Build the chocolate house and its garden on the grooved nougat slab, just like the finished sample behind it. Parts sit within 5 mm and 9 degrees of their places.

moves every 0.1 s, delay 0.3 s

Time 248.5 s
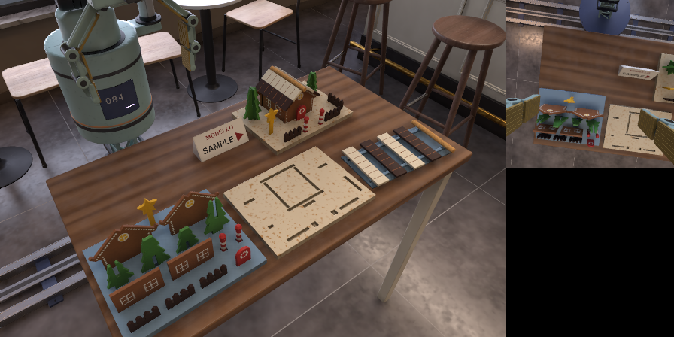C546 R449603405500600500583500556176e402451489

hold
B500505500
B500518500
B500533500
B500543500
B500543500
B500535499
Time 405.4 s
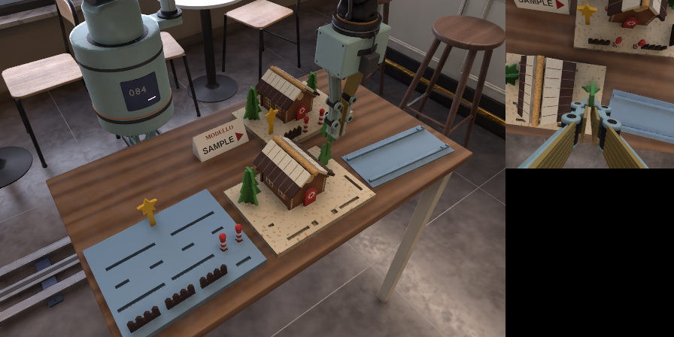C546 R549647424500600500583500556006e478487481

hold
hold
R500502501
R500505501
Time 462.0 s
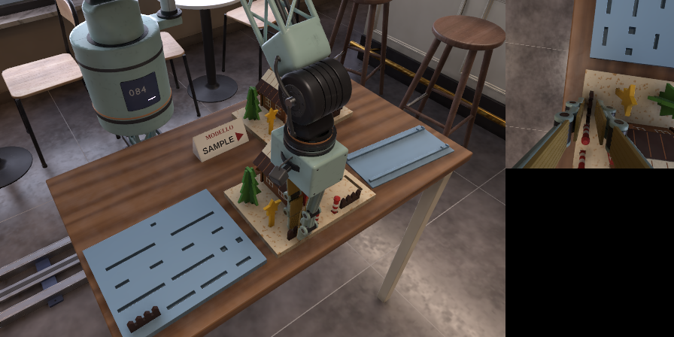C546 R524672375501600500444500583022e470509446

R495463497
R489470493
R478475486
R469476479
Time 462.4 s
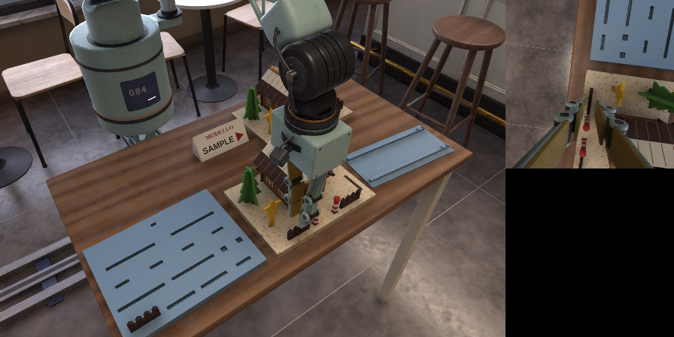C546 R524658374501600499444501583022e466501450

R461479474
R457485471
R455489470
R455491469
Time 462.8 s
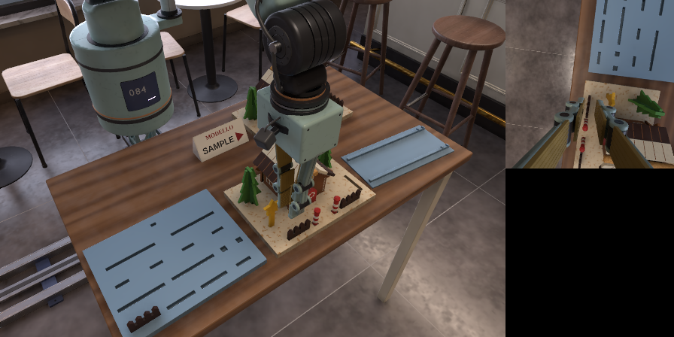C546 R514648368501600500444501583022e457497449

R455494470500499501500
R454496470
R454498469
R455500469
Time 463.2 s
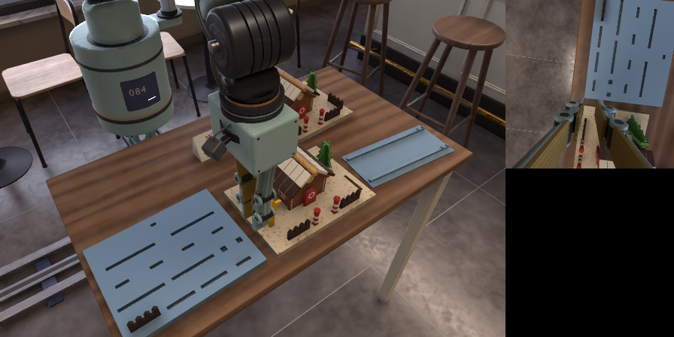C546 R496643356501600500444500583022e446496443

R454503470
R455506470499500502500
R455511470
R457516470
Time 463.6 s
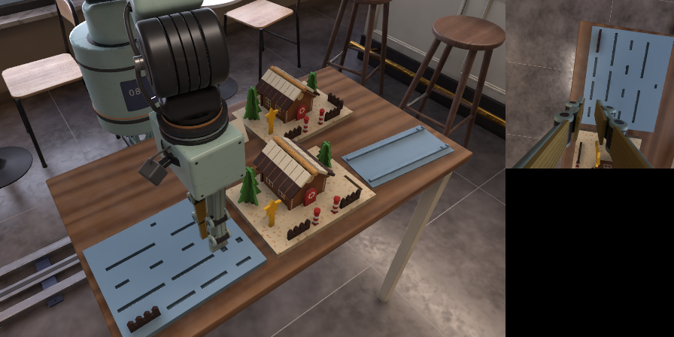C546 R477642344501600501443500582022e436498436

R459524473
R464531477
R475534483
R485533489
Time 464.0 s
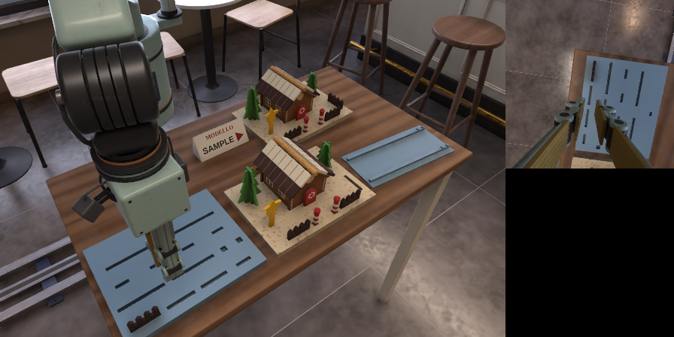C546 R459647332500600501443499582022e427505428

R493528495498499501500
R497521498
R500512500
R501507500
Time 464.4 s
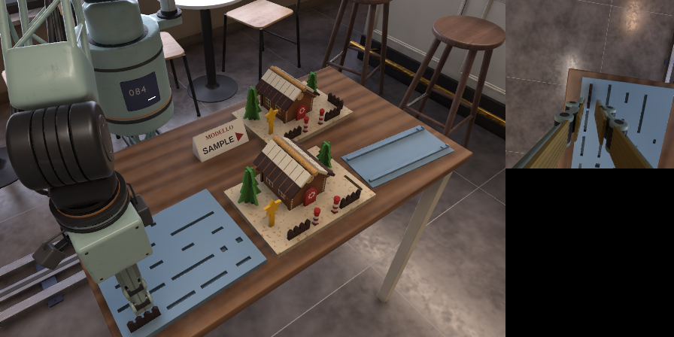C546 R449660326500600502443499582022e424513421

hold
hold
hold
R500502500
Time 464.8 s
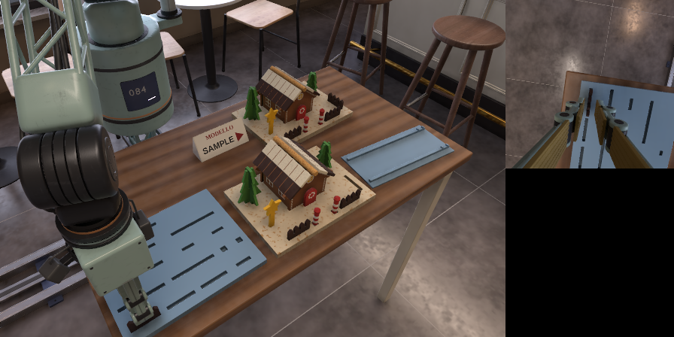C546 R449665325500600500442500582022e424515420

R500505500
R499511500
R499516500
R500517500500501499500
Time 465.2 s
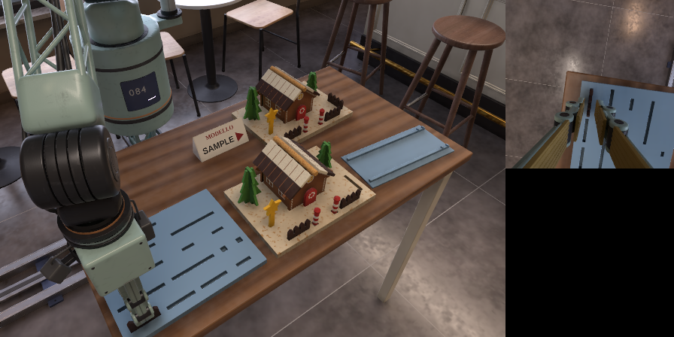C546 R449666325500600500442500582022e425515420

R501515500
R500510500
R500508500
hold
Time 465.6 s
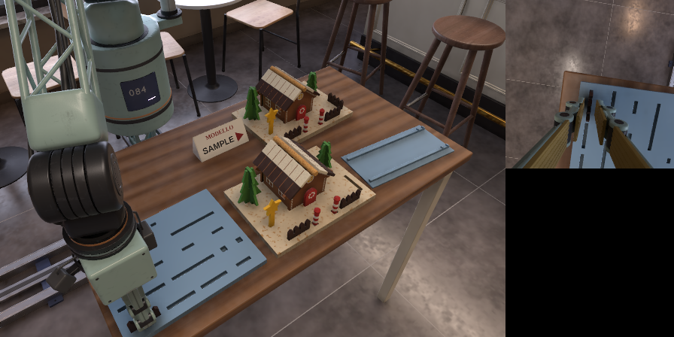C546 R449672325500600500443500582022e425518418

R500502500
hold
R500500500500500500478
R500500500
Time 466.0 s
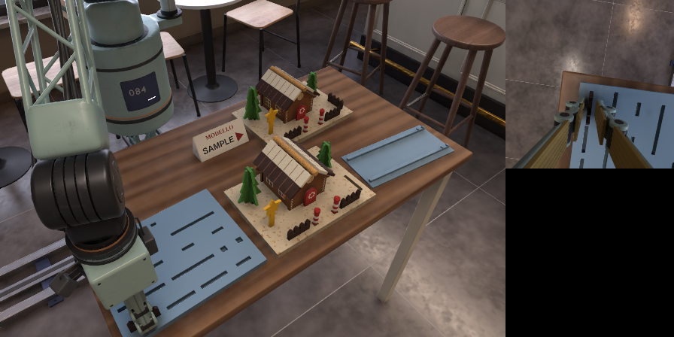C546 R449675325500600500443500582022e425519417

hold
hold
hold
hold
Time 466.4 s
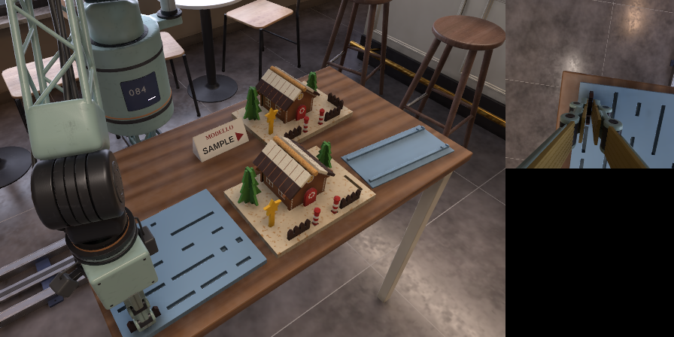C546 R449675325500600500443500582007e425519417

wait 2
R500497500
R500492500
R500482501
R501474501
R505464504500501500500
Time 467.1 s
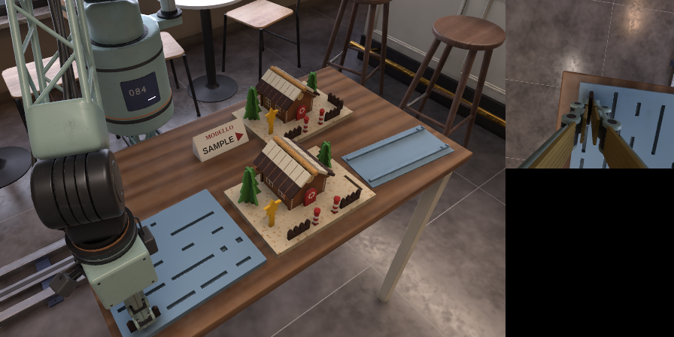C546 R449673325500600500443500582006e425519417

R511459508501503500500
R520456516501506500500
R528458522501509500500
R535464528500512500500
